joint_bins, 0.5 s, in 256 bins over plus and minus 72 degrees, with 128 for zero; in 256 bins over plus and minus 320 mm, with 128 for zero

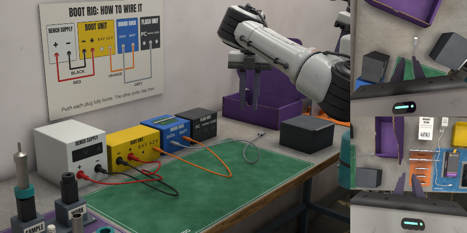R joints 141 71 -114 111 -75 95 -142, 425 -359 217, 25 1 -97, 0 -100 -1, 22. L joints 108 -2 -105 59 113 -87 2, 519 -31 107, -1 1 -100, -83 -56 0, 26. Torso joints 282. Base. Camera -362 991 485, 74 -61 -29, -64 -77 -1

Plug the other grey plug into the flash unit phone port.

128 128 128 128 128 128 128 43 118 111 127 111 123 131 108 51 128 128 128 128
